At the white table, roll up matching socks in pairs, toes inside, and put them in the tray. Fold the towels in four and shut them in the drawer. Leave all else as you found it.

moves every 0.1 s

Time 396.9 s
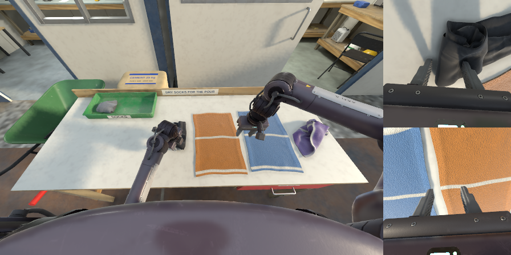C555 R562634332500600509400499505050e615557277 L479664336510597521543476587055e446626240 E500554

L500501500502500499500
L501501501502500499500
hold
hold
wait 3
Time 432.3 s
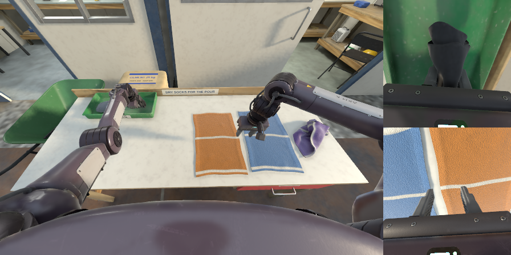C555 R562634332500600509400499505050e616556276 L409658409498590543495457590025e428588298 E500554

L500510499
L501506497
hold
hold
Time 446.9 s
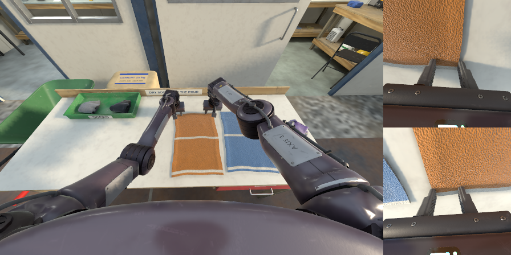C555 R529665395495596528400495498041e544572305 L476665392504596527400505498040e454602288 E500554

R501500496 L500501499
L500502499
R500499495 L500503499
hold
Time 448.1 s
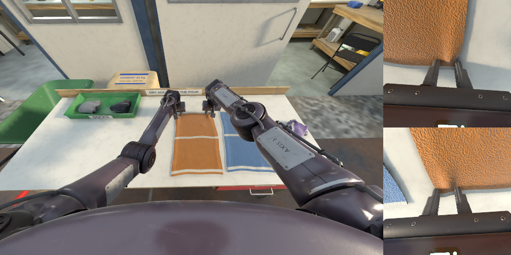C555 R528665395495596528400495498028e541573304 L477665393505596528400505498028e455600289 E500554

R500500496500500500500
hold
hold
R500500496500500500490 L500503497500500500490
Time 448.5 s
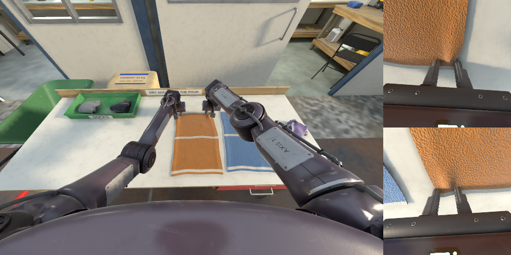C555 R528665395495596528400495498028e541573304 L477665393505596528400505498028e455600289 E500554

R499500496 L501503497
R498500495 L501503497
R498500495 L502503498
L502503498
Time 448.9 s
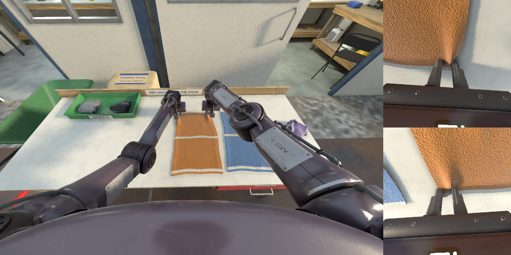C555 R527666395495596528400496498018e540573304 L477665393504596528400505498018e455600289 E500554

R499501496
L501504497
hold
hold
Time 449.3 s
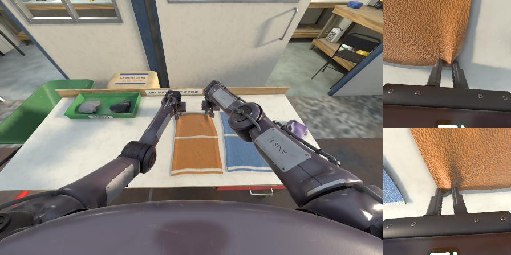C555 R527666396495596528400496499018e540574304 L478665393504596528400505498018e455600289 E500554

R500501495500500501491 L500503497499500500491
R499501495500500501491 L501504497499500500491
R498501496500500500491 L502504498499500499491
R497501495 L503503497
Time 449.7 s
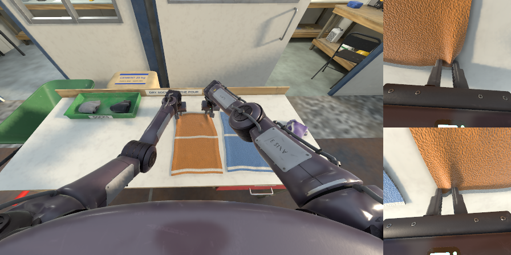C555 R527666396495596528400495499014e540574304 L478665393504596528400505498014e456600290 E500554

R497501495500500500493 L502503497500500500493
L501504497500500500495
L500504497
hold
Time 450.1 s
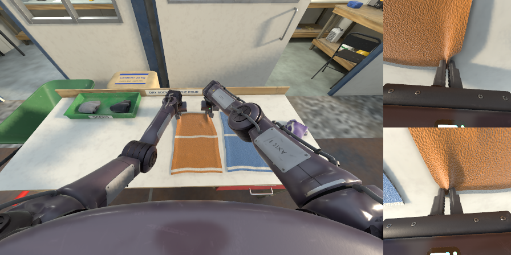C555 R526666396495596528400496499008e539574304 L479665393505596528400506498004e456600290 E500554

hold
hold
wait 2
R502499494e510495504 L499500496
R501494492e521487508 L499495494
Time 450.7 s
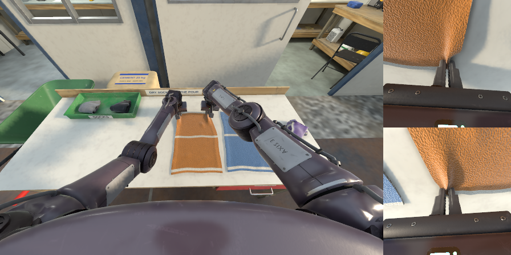C555 R526665395495596528400496499006e541572305 L479665393505596528400506498004e456600289 E500554

R501484489500500501495e537481511 L499486493500501501500
R501473488 L500477490
R502467486501499500500 L501471486
R500469481501499500500 L500470484501500500500
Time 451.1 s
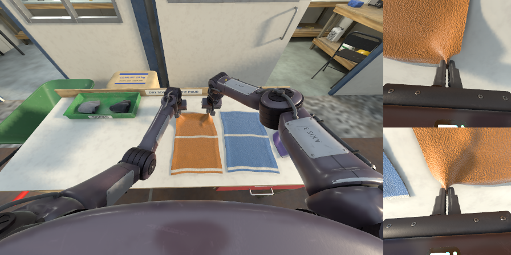C555 R526656391495596529400495498003e560562307 L479657388504596528400505499004e454605284 E500554

R499472479502500500500 L499472482502500500500
R499475477502500500500 L500475479502500501500
R500477475502500500500 L500477476502500501500
R500478475502500500500e523486494 L500478475502500500500
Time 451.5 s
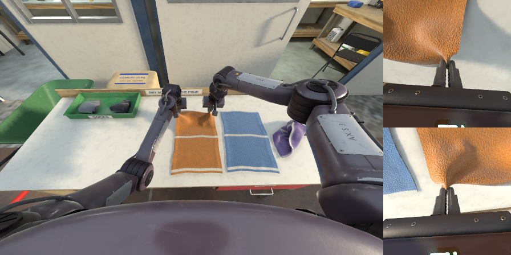C555 R526644382495595532400495498003e576555305 L479645380504595532400504499004e452612277 E500554

R500481472502500500500 L500481473502500500500
R500483471503500499500 L500483472503500501500
R501485470503500499500 L500485471503500501500
R501486470503500500500 L500486470503500501500
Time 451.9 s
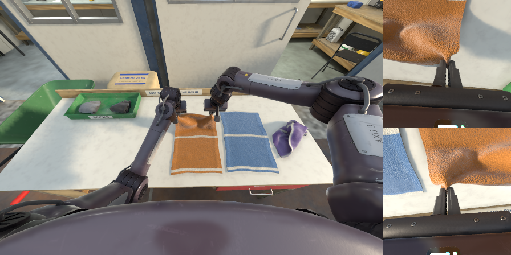C555 R527637370495593536400496498003e586551301 L479638368503593536400503499004e446617269 E500554

R500489469503500500500 L500488469503500500500
R500490468503500499500e513494493 L500490469503500500500
R500491468503500499500e511494494 L500492468503499501500
R501494467503500499500e511497494 L500494467503500501500
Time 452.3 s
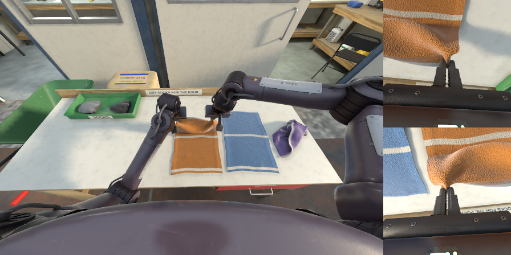C555 R527632357496591541400496498003e594548297 L480633355502591541400503499004e438621261 E500554

R501495467503500499500 L500495468503500500500
R501496467503500500500 L500496468503500500500
R500499467504500500500 L501499467503500501500
R500501467504500499500 L501500467504500501500
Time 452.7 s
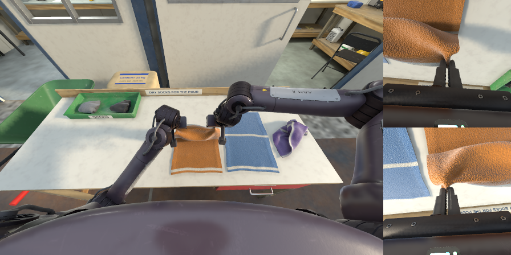C555 R527631342496589546400497498003e599548294 L480631341501589545400502499004e427622253 E500554

R500503468503500499500e502500499 L500502468504500501500
R500505469503500499500 L500505468503500500500
R500506472503500499500 L500506472502500500500
R500506476502500500500e503522497 L500506477502500501500
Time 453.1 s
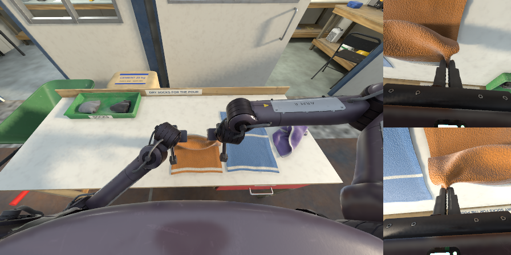C555 R528633329497586550400498498003e600550294 L480633327500587550400501499004e413619249 E500554

R500506478502500500500e507547491 L501506479502500501500e478489501
R502510479502500500500e506558485 L501508479502500500500e477485501
R503513479503500500500e505545485 L501511478503500500500e475483504
R502516478503500500500e503531487 L501515476e475482509
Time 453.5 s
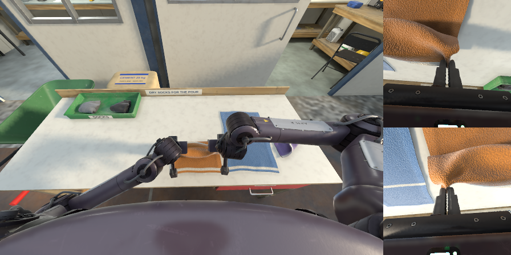C555 R528637320497585553400498497003e602570288 L480637318500585553400500498004e401612251 E500554

R500518477503500500500e501526488 L501517476502501500500e477478515
R499521478503500499500e499527488 L501522479502501500500e481477519
R499524481502501499500 L500526482502500500500e487479521
R499526485 L500527485e493482521
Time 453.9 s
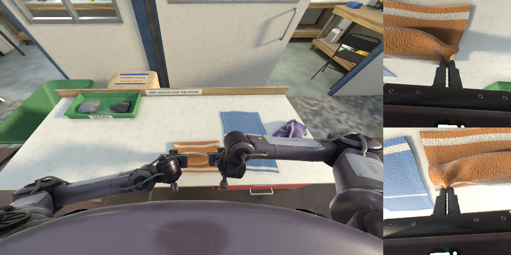C555 R528647312498583556400499498003e603581284 L481647310500583556400500499004e393601261 E500554

R499526488501500500500 L501527487500500500500e498486521
R500520491e511488496 L501522490e502490517
R500513494e506487501 L500514493e502494511
R500507496e501489505 L500508495500500500500e501498504
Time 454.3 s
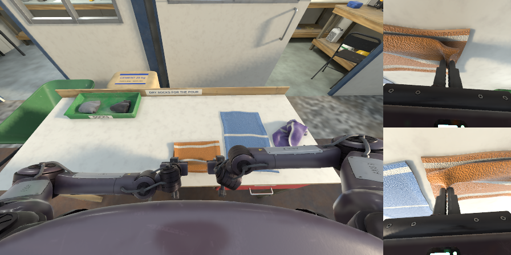C555 R528657308499582557400500498003e606578281 L480656306499583556400500499004e392596269 E500554

R499502499501500500500e500494504 L500503497e500500501
Re500499501 Le500502498
R500499499
hold
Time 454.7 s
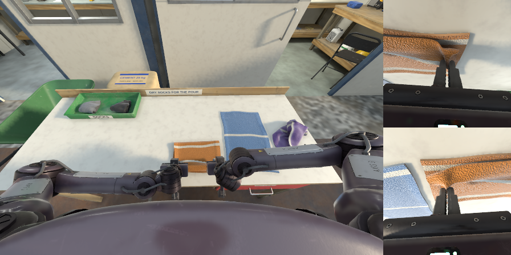C555 R528657308499582557400499498003e606577282 L481657306500583556400500499004e393595270 E500554

hold
hold
hold
R499500501 L500500499
hold
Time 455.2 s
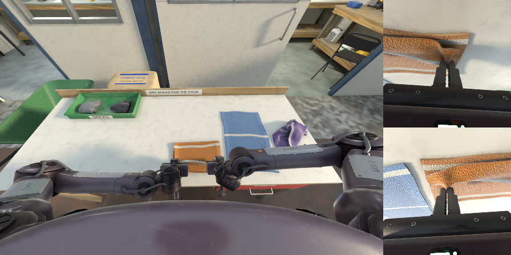C555 R528657308499582557400499498003e606577282 L481657306499583556400500499004e393595270 E500554

L500500499
hold
hold
R500497501502500500500 L500497500503500501500
R499494503505500500500 L500494502506500501500e504484523
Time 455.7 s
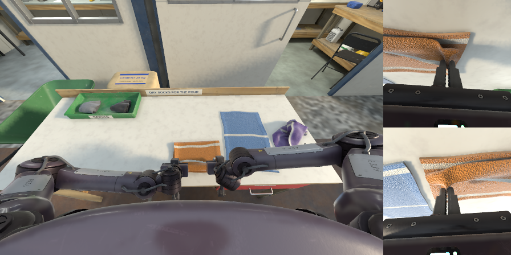C555 R528657309499581559400500498003e606576283 L481657306499581559400500499004e393594273 E500554

R499491505509500500500 L501491505509500500500e509474535
R499488507512500500500 L500488506511500500500
R500485509514500500500 L499485509514500500500
R501483511515500500500 L499484511515499501500
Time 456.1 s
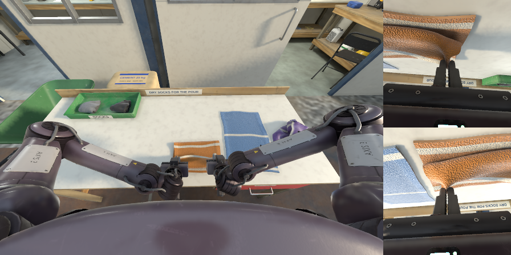C555 R528651312498568573400500498003e598565293 L481651310499568573400500499004e401578292 E500554

R501482514516500500500 L499483514516499501500
R500482516516500500500 L499482515516500501500
R500483517516500500500 L499482517516500501500
R500484516515500500500 L499484516514499500500e523483512
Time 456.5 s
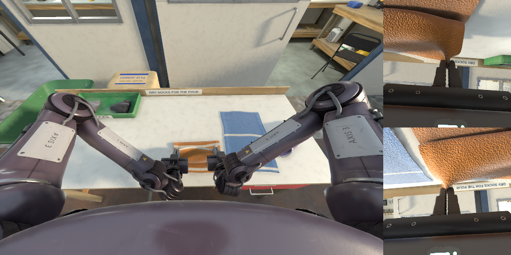C555 R528644320498549587400500498003e585556302 L480644317499549587400499499004e417564304 E500554

R499487512511500500500 L499487512511500500500e515492506
R499492507507500500500 L499491507508500500500
R499496503504500500500 L500495503
hold
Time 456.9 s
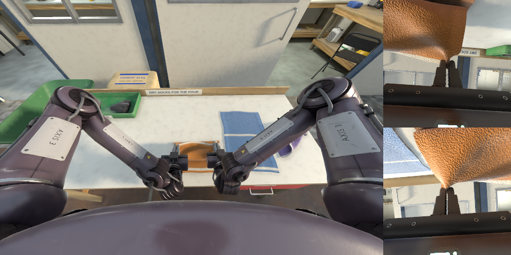C555 R528641323498541591400500498003e580554304 L480640320499540592400500499004e422561306 E500554

L500500499
hold
hold
R500496503 L499496504
R500491509 L499492510
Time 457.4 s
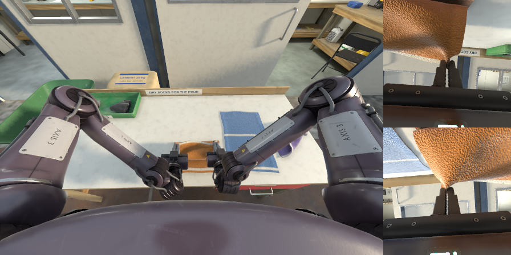C555 R528640324498541591400500498003e580553304 L480639322499540591400500499004e421561306 E500554

R500486516500501500500 L499487516
R499483521 L499483521
R499481523 L499481523
R499481523 L499481523
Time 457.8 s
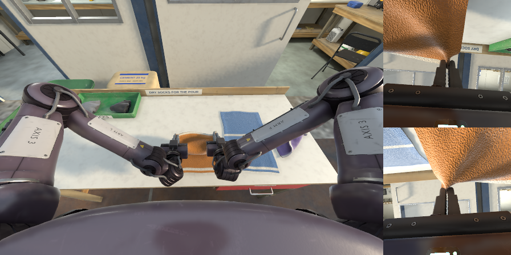C555 R528632334499541591400500499003e585547302 L480632331498541591400500498004e413557304 E500554

R500481523 L499481523
R500482523 L500482524500500500500
R499484524499500500500e512487493 L500484525499500500500
R499485525e515491491 L499486525
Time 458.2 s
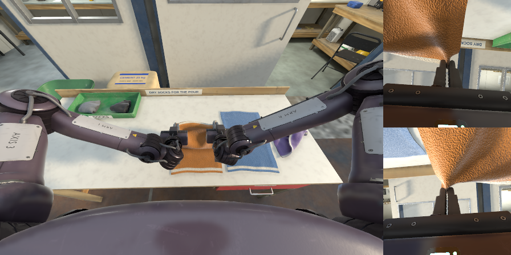C555 R528625345499542591400500499003e591541299 L480625343498542591400500498004e404557299 E500554

R500486524498500500500e511494493 L499487524499500500500
R499488520e506497495 L500488520499500500500
R499492505e504501497 L499492505
R500497489501500500500 L500496488
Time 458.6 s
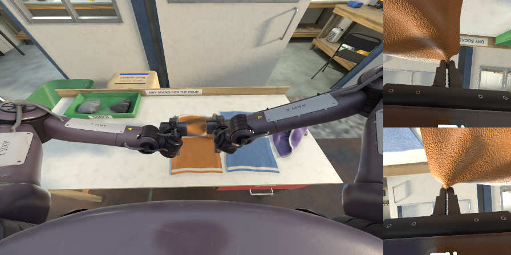C555 R527621350499543590400500499003e595540296 L480621348498543590400500498004e398562294 E500554

R501499476502500500500 L501498476502500500500
R501501470502500500500 L501501471
R501504469502500500500 L501504470502500501500
R500506471502500500500 L500507470
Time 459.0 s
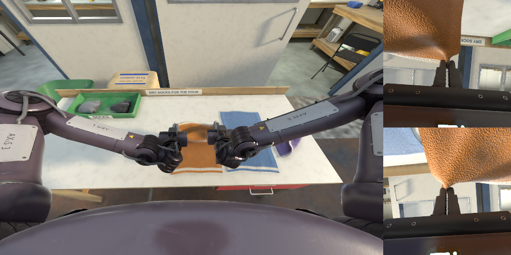C555 R528622339499541591400500498003e595542296 L480622336499540591400499499004e402557298 E500554

R500508472502500500500 L500509471502500500500
R500511471502500500500 L500511472
R500512471502500500500e488518508 L501512472502499500500
R500513472e489519507 L500514472
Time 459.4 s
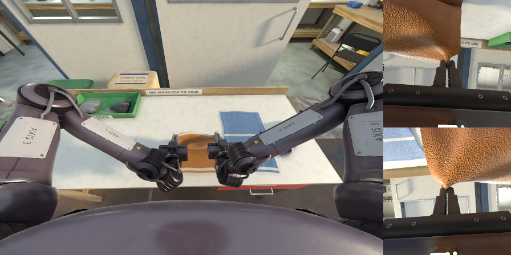C555 R528627326498539592400500498003e591547300 L480628324498538592400500498004e412556303 E500554

R500515475501501500500e485517508 L501516474501500500500
R500518476e482517509 L501518476
R500521478501500499500e480520509 L500521478
R500521481e483522506 L499521481
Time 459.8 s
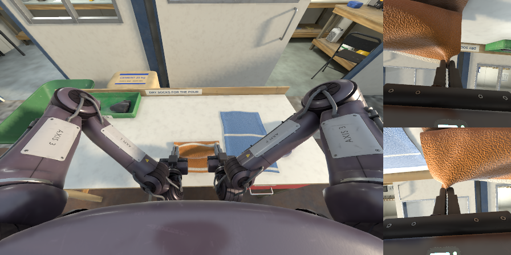C555 R528636316499537593400500499003e583555303 L480636314499537593400500498004e422562306 E500554

R500517484500500500500 L500517484
R500512488 L500512488
R500506493 L500506493
hold
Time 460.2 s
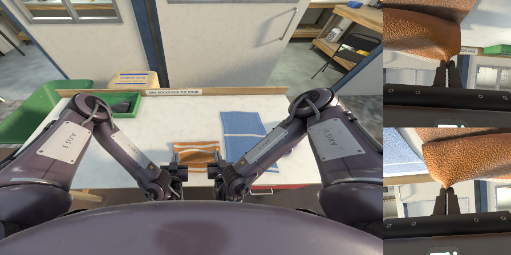C555 R528641312499538593400500499003e579561304 L480641310498538593400500498004e427567306 E500554

hold
hold
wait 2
R500497504 L500496504
R500493510499500500500 L499493510
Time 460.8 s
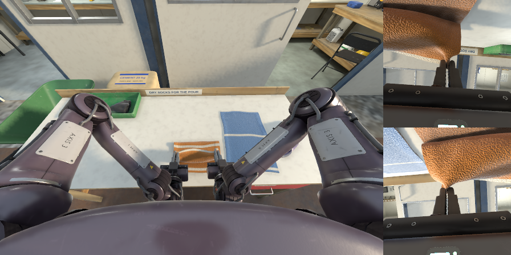C555 R528640313499538593400500499003e579561304 L480640311498538593400500498004e426566306 E500554

R500489517 L499489517499500500500
R499486522498500500500 L500486522498500500500
R499484525 L499483525497500500500
R499483526498499500500 L499483526
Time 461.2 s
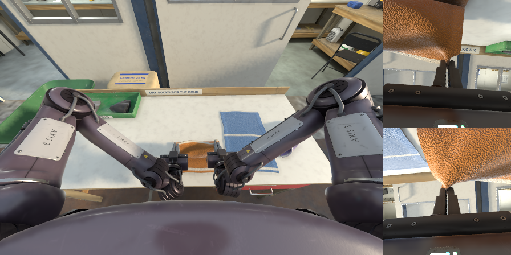C555 R528635323499540592400500499003e585552302 L480635321498540591400500498004e417560305 E500554

R499482527498499500500 L499483526498500500500
R499483527498500500500 L500483526498500500500
R499485527497500500500 L500485527497501500500
R499487527497500499500 L500487528497501500500
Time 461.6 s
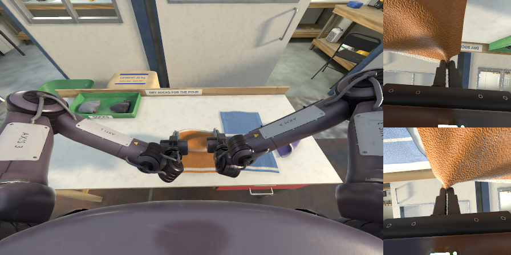C555 R528628335498544590400500498003e593545298 L480628333498544590400500498004e404559299 E500554

R499489529496500499500 L499489529497500500500
R499492530496500500500e520508487 L499491529496500500500
R499492530496500500500 L500493529496500500500
R499493529496500500500 L500493529496500500500
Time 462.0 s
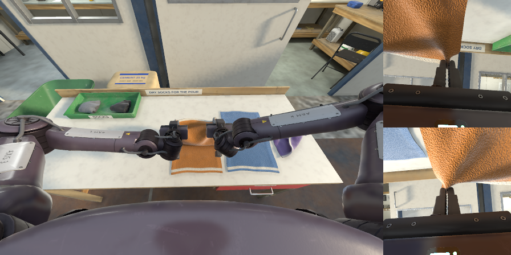C555 R527624349499550587400500499003e602549292 L480624346498550587400499498004e395572289 E500554

R499495529495500500500 L500494530496500500500
R499497530495500500500e496501503 L498497531496500499500e506533486
R499499530496500500500e492497506 L499499531496501499500e512525493
R499501528496500500500e490498507 L499501528496500500500
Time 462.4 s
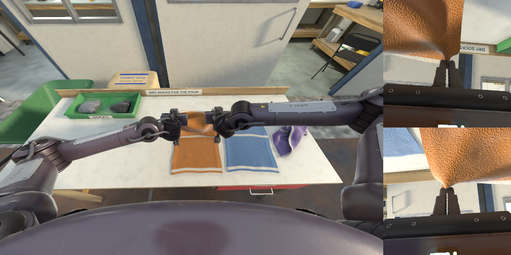C555 R527623363499555583400500499003e601551293 L480623360499556583400500499004e397587283 E500554

R500502520497500500500e492499506 L499501521497500500500
R500500512498500500500 L500500512
R500499500500500500500 L500499499
R500498488502500500500 L501497489502500500500
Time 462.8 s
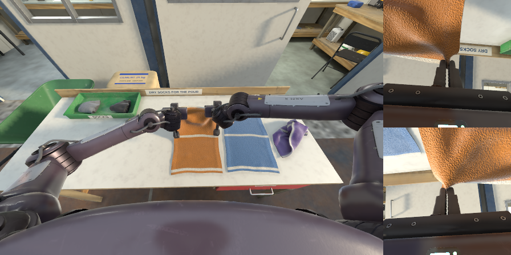C555 R527624368499558581400500499003e599550294 L480623366499558581400500499004e400590282 E500554

R500498477503500500500 L501498478503500500500
R500498471504500500500 L501498471504500500500
R501499469505500499500e504499496 L500498469505500500500
R501500468505500499500e502495498 L500499469506500500500
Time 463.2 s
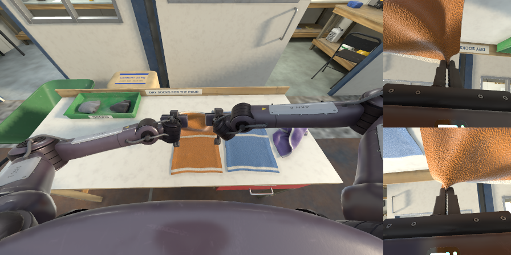C555 R527623358499553585400500498003e602551292 L480623355499553585400500499004e395582284 E500554

R500501469505500500500e498492500 L501502469505500500500
R500503469506500500500e492487505 L501505468504500501500
R500505469506500500500 L501507467505500501500
R501506469505500500500 L500507468505499501500
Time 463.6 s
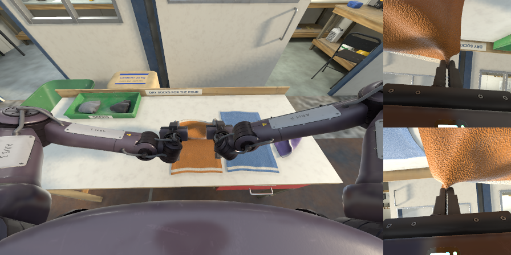C555 R527625344499546589400500498003e599545294 L481624342499546589400500499004e399562295 E500554

R502508470505500500500 L499509469504499501500
R501509470505500500500e471496517 L499511469504500500500
R500511471504500500500 L499512471504500500500
R500515471 L500515472503500501500e525508510
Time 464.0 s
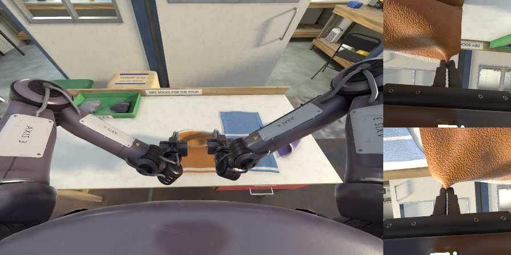C555 R528629331498540592400500498003e586542301 L480629329499540592400500499004e413553304 E500554

R501517473502500500500 L501517472502500501500e519517506
R501518474502500500500e482523509 L501519473
R500520476e489530505 L500521476501499500500
R500521479501501500500e490531503 L500521479
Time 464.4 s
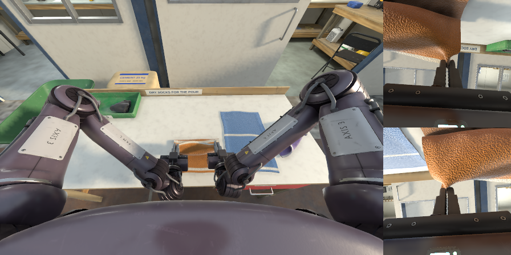C555 R528637320498538592400500498003e579552305 L480637318498537593400500498004e423561306 E500554

R500517485e492524501 L501517485
R500512490e495517501 L500512490
R499506494e497507500 L499506494
Re499501500
